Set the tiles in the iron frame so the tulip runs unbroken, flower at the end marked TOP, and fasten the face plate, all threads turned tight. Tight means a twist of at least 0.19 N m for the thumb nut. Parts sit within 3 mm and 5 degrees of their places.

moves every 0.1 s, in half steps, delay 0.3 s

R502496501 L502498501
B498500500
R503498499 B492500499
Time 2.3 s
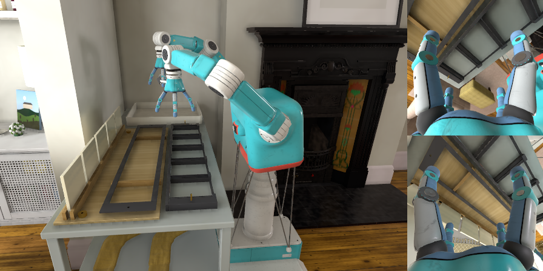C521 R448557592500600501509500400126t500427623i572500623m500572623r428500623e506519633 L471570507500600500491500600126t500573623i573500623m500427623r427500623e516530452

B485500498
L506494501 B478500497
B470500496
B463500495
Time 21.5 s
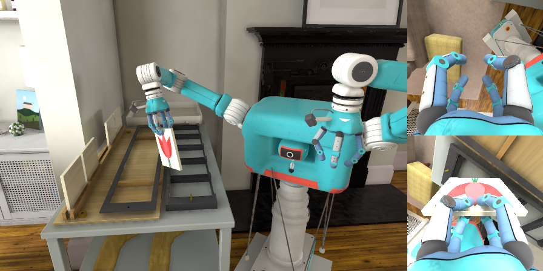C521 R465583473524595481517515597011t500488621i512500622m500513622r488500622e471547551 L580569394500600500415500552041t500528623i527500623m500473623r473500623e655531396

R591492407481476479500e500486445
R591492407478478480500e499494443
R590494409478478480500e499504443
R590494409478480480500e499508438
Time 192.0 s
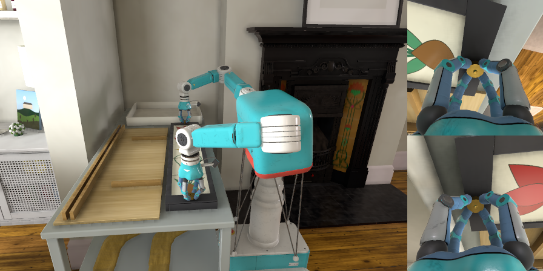C521 R471626647500600500430500428020t500484623i518500622m500517623r484500622e534557678 L489627440500600500589499455020t500517623i517500623m500484623r484500623e547555400

R503498499500448500500t500497500i503500500m500503500r498500500 L502498501500448500500t500503500i503500500m500497500r497500500
R503498499500406500500t500496500i504500500m500504500r497500500e501496498 L502498501500406500500t500504499i504500499m500496499r497500499
R503498499500386500500t500493500i506500501m500507500r492500500 L503498499500386500500t500508499i507500500m500492500r491500499
R500496500501380503500r492500500 L503498499500382500500t500506500m500493500r491500499e501492503
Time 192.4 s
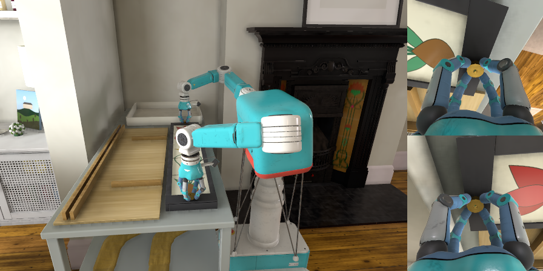C521 R471626646500600500433500426025t500481623i520500623m500519623r481500623e534557678 L489626440500600500591500459024t500519624i519500623m500482624r481500624e548555400

R500496500501380503500r495500500 L503496499500380500500t500503500r495500499
R502496501500380500500i502500500 L502496501500380500500r499500500
R502498501500380500500 L503498499500380500500
R500498500502380501500 L500498500500380500500
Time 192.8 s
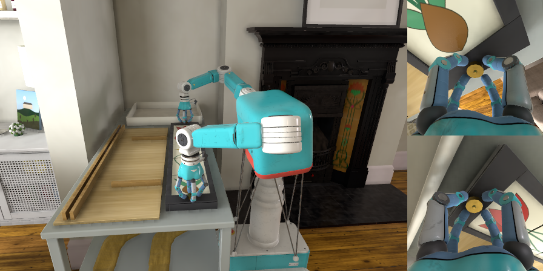C521 R471626646500600500505500400037t500475623i525500623m500525623r475500623e534557678 L489627440500600500594500534038t500527623i525500623m500475623r474500623e548555401

R502498501501380503500 L502496501500380500500e498494504
R503498499500382500500 L502498501500380500500
R502496501500382500500e499494497 L502496501500380500500
R500496500499380502500 L501498498500382500500
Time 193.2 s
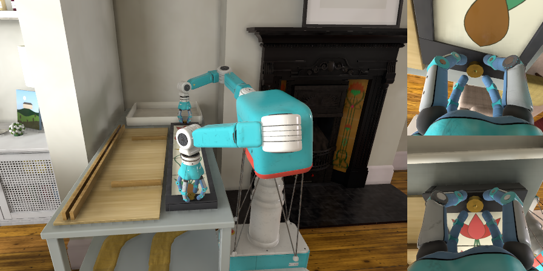C521 R471626646500600500581500442040t500474623i526500623m500527623r473500623e534558678 L490626440500600500532500595040t500527623i526500623m500473623r473500623e548554401

R500496500501380503500 L501498498500380500500
R504500502502380501500 L502498501500380500500e498494504
R502498501500380500500 L502498501500380500500
R502496501500380500500 L502496501500382500500
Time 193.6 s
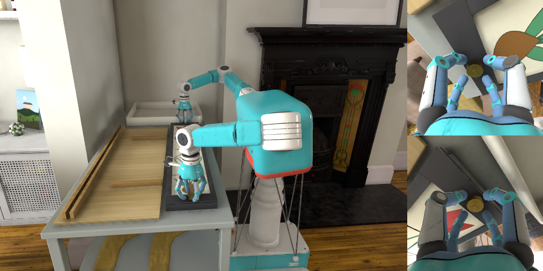C521 R471626646500600500596500527040t500474623i526500623m500527623r473500623e534558678 L489626440500600500446500584040t500527623i527500623m500473623r473500623e548553401

R500496500499380502500 L502496501500380500500
R501498498499382502500 L500496500500380500500e497494503
R502498501502382501500 L500498500500382500500
R502498501502380501500 L502498501500382500500
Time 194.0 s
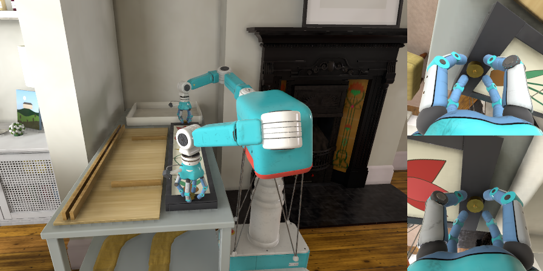C521 R471626646500600500539500592040t500474623i526500623m500527623r473500623e534559678 L490626440500600500401500511040t500527623i527500623m500473623r473500623e548553401

R501498498500380500500 L502498501500380500500
R500496500500380500500t500504500i496500500m500495500r504500500e501496498 L502496501500380500500t500496500i496500500m500505500r504500500e498494504
R502496501499380502500t500505500i495500500m500494500r505500500 L502498501500380500500t500495500i495500500r505500500
R502496501499380502500t500505500i495500500m500494500r505500500 L502498501500380500500t500495500i495500500m500506500r505500500
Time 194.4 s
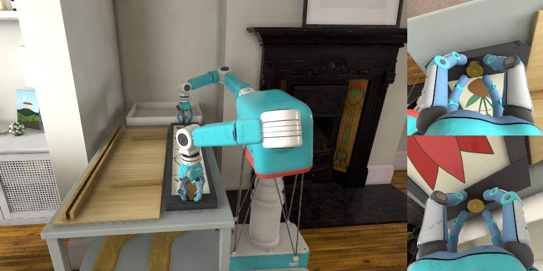C521 R471626646500600500453500588040t500474623i526500623m500527623r473500623e534559679 L490626440500600500429500429040t500527623i527500623m500473623r473500623e548552401

R502498501502380501500t500505500i495500500m500494500r505500500 L501498498500380500500t500495500i495500500m500506500r505500500
R500498500502390501500t500505500i495500500m500494500r505500500 L501496498500390500500t500495500i495500500m500506500r505500500e498492504
R501498498500432500500t500505500i495500500m500494500r505500500 L502496501500432500500t500495500i495500500m500506500r505500500
R503496499500484500500t500505500i495500500m500499499r505500500 L502496501500484500500t500497500i494500500m500501500r505500500
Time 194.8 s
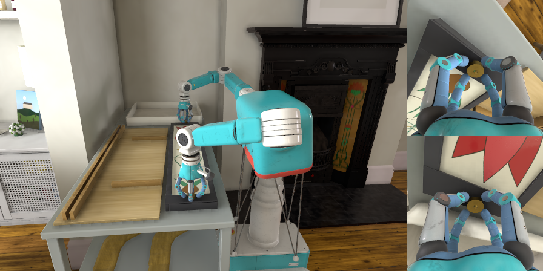C521 R471626646500600500402500519031t500478623i522500623m500522624r477500623e535559679 L490626440500600500511500401031t500522623i523500623m500478623r477500623e548551402

R503498499500544500500t500500499i499500500r503500500 L502498501500544500500t500498499i498500499m500503498r502500499
R502498501500590500500t500510495i485500493m500482492r515500493 L500498500500590500500t500489494i484500492m500517491r516500492
R500498500500610500500t500520488i473500482m500469481r528500482 L500498500500610500500t500479488i472500482m500530481r528500482
R502498501498612499500t500526483i465500473m500462472r535500473e501494498 L500498500500614500500t500474483i465500473m500536473r535500474
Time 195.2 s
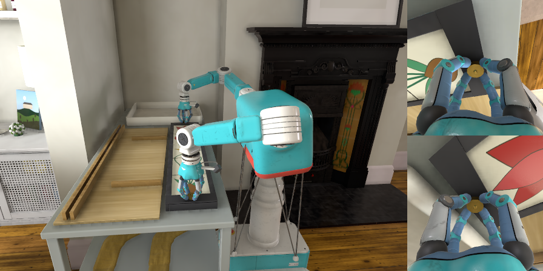C521 R471626646500600500405500469023t500482624i518500624m500519624r481500624e534559679 L490626440500600500558500418024t500519624i519500624m500481624r481500624e547550402

R502496501498612499500 L502496501500616500500t500480488i472500481m500529481r527500482e500500500
R502496501500614500500r533500475 L502496501500616500500t500482490i475500484m500526484r524500485
R502496501500614500500m500464473 L502496501500616500500
R502496501500614500500 L502496501500614500500t500481489i473500483m500527483r526500484
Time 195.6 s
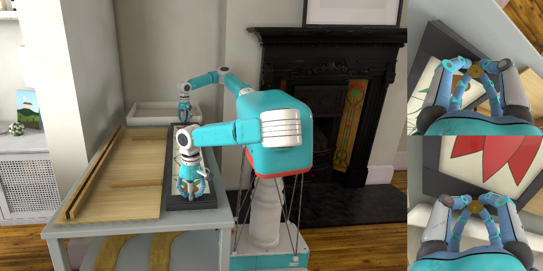C521 R471627646500600500409500541019t500484623i516500623m500517623r483500623e534559678 L490627440500600500487500401020t500517623i517500623m500484623r483500622e547552402

R502496501498614499500 L502496501500614500500t500482490i475500484m500526484r524500485e500500500
R502496501498614499500 L502496501500616500500
R502496501500614500500 L502496501500616500500
R503496499500614500500e501494498 L502496501502614501500t500481489i473500483m500527483r526500484e500500500
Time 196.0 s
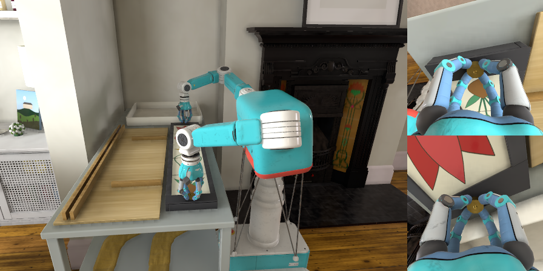C521 R471627646500600500471500596019t500484623i516500623m500517623r483500622e534559678 L490627440500600500416500445020t500517623i517500623m500484623r483500622e547553401

R503496499500612500500 L502496501502614501500t500482490i475500484m500526484r524500485
R503496499498612499500 L502496501500614500500
R503496499498614499500 L502496501500616500500t500481489i473500483m500527483r526500484
R504496500498614499500 L502496501500616500500t500482490i475500484m500526484r524500485
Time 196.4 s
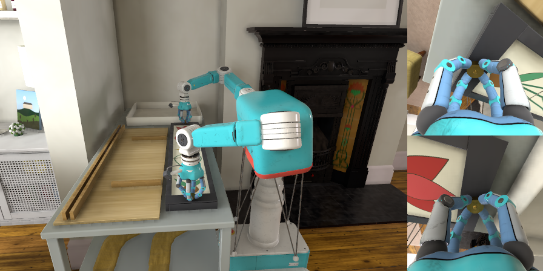C521 R471627646500600500553500585019t500484623i516500623m500517623r483500622e534558678 L490627440500600500404500528020t500517623i517500623m500484623r483500622e548553401

R503496499500614500500 L502496501500614500500t500481489i473500483m500528483r526500484e500500500
R503496499500614500500e499494497 L502496501500616500500t500479487i470500479m500530479r529500480
R503496499498614499500 L502496501502616501500t500477485i468500476m500533476r532500477
R503496499498614499500 L502496501502616501500t500476484i467500474m500534474r533500475
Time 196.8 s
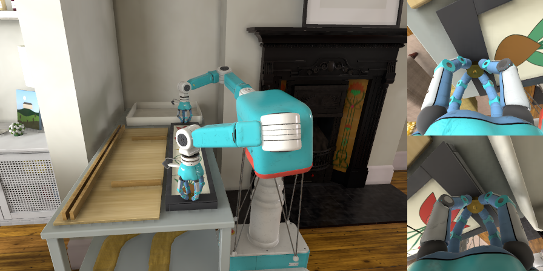C521 R471627646500600500599500517019t500484623i516500623m500517623r483500622e534558678 L489627440500600500458500591020t500517622i517500623m500483623r483500622e547554401

R503496499500614500500 L502496501500616500500i467500475
R503496499500614500500 L502496501500616500500e499496502
R503496499498614499500 L502496501500616500500
R503496499498614499500e501494498 L502496501500616500500
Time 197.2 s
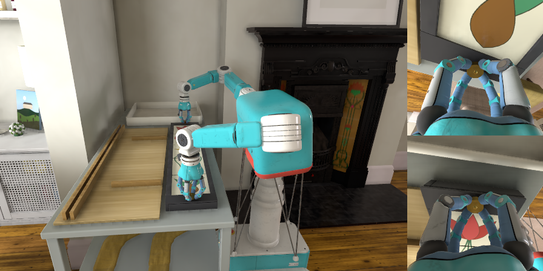C521 R471627646500600500578500438019t500484623i516500622m500517623r483500622e534558678 L489627440500600500541500591019t500516622i516500622m500484623r483500622e548554401

R503496499500616500500 L502496501500618500500
R503496499500610500500 L502496501500612500500
R503496499498570499500 L502496501500572500500
R503496499498528499500 L502496501500530500500
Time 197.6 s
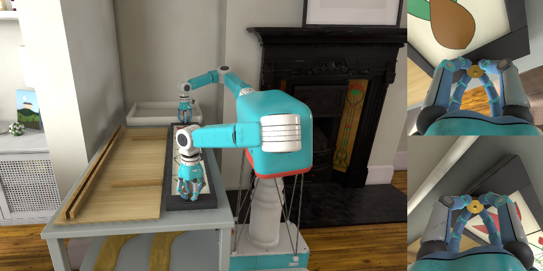C521 R471627646500600500506500400019t500484623i516500622m500517623r483500622e534558678 L489627440500600500595500530019t500516622i516500622m500484623r483500622e547555401

hold
hold
Rt500519489i473500483m500472482r527500483 Lt500481489i473500483m500527483r527500483
Rt500507497i490500496m500489496r510500496 L502496501502504501500t500493497i490500496m500510496r510500496
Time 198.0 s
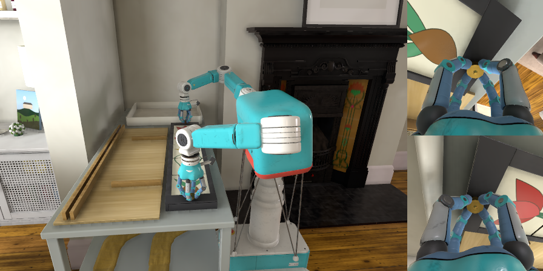C521 R471627646500600500458500409019t500484623i516500622m500517623r483500622e534557678 L489627440500600500598500480019t500516622i516500622m500484623r483500622e547555400

Rt500499500i501500500m500501500r499500500 Lt500501500i501500500m500499500r499500500
R500496500t500498500i502500500m500502500r498500500 L502496501500506500500t500502500i502500500m500498500r498500500
R500488500t500498499i503500499m500503499r498500499 L502488501t500503499i503500499m500498499r498500499
R502476501t500497499i503500499m500504499r497500499 L503476499t500504499i503500499m500497499r497500499
R504460500501498503500t500488500i512500500m500512500r489500500 L504460500500498500500t500512500i512500500m500487499r488500499
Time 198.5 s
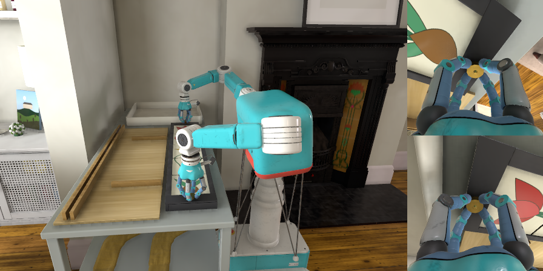C521 R471627646500600500457500410023t500482623i518500623m500518624r481500623e534557678 L489627440500600500598500480023t500518623i518500623m500481623r481500623e548555400

R508448501502490501500m500512500r489500500 L509448500500490500500i512500501m500488500r489500500
R514436502500476500500 L515436500500476500500r492500501
R521426503500464500500m500504500r495500500 L519426502500464500500t500503501e524482500
R525424502500454500500i502500500 L525424502500456500500e526482500
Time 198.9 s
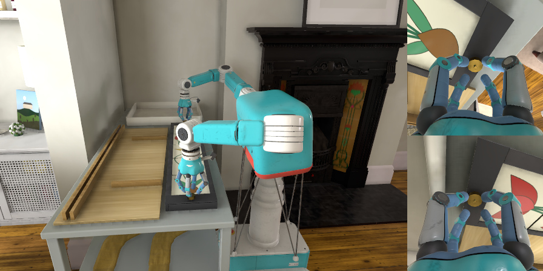C521 R472621646500600500458500409038t500473623i525500623m500525623r475500623e535557678 L490621440500600500598500480039t500527622i525500622m500474623r474500622e549555400

R526426500500452500500 L526428500500452500500r499500500
R523440501500460500500 L522440501500458500500
R517456501500470500500 L517456501500470500500
R510476502500482500500 L511476500500484500500
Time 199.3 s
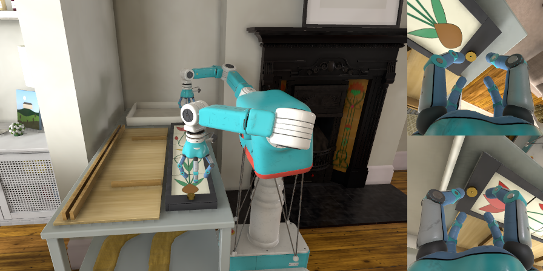C521 R476606647500600500485500401049t500468623i531500623m500531623r469500623e540555679 L494606441500600500600500508050t500532623i531500623m500468623r469500623e554551400

hold
hold
hold
hold
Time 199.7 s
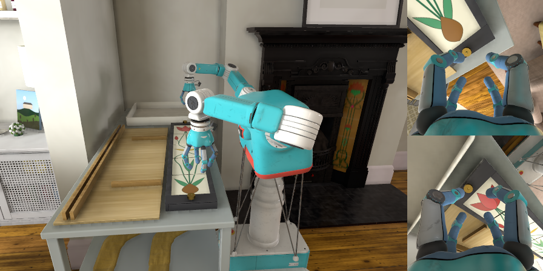C521 R479598647500600500504500400049t500468623i532500623m500531623r468500623e543554679 L497598441500600500596500527050t500532623i531500623m500468623r468500623e557550400

hold
L500498500
L500500500
hold
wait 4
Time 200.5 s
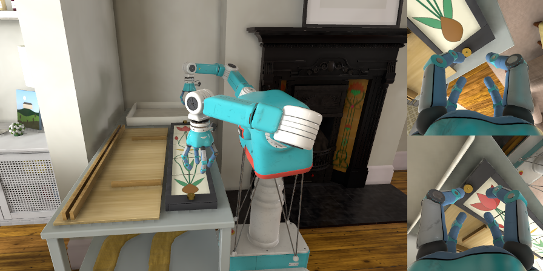C521 R479598647500600500504500400049t500468623i532500623m500531623r468500623e543554679 L497598441500600500596500527050t500532623i531500623m500468623r468500623e557550400

hold
hold
hold
hold
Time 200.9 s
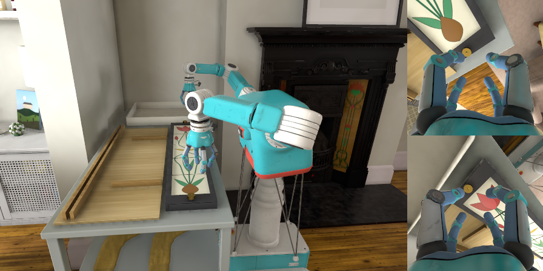C521 R479598647500600500504500400049t500468623i532500623m500531623r468500623e543554679 L497598441500600500596500526050t500532623i531500623m500468623r468500623e557550400

hold
hold
hold
hold
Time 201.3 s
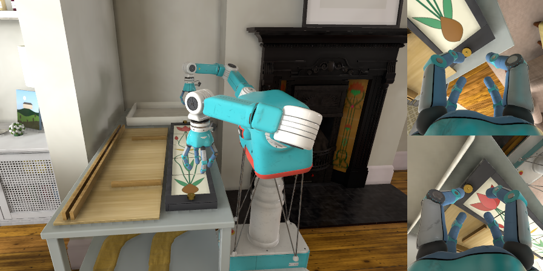C521 R479598647500600500504500400049t500468623i532500623m500531623r468500623e543554679 L497598441500600500596500526050t500532623i531500623m500468623r468500623e557550400

done
